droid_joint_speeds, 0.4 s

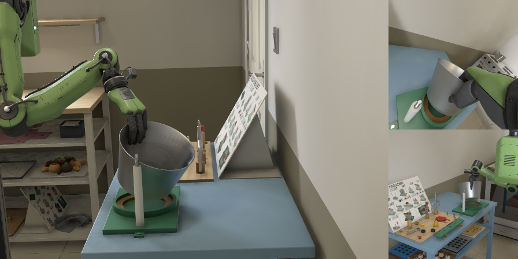R joints 1 32 124 -106 63, 425 -360 187, 0 0 -100, 53 -85 0, 0, tips 16 45 123, 21 55 125, 5 56 125, -12 60 122. Torso joints 806. Base. Camera 445 -1845 571, 9 97 -24, 99 -10 -3

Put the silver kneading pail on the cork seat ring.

[-0.07, -0.05, -0.12, 0.27, -0.12, 1.00, 0.000, 0.000, 0.000, 0.000, 0.000, 0.000, 0.000, 0.000, 0.000, 0.000, 0.000, 0.000, 0.000, 0.000, 0.000, 0.000]
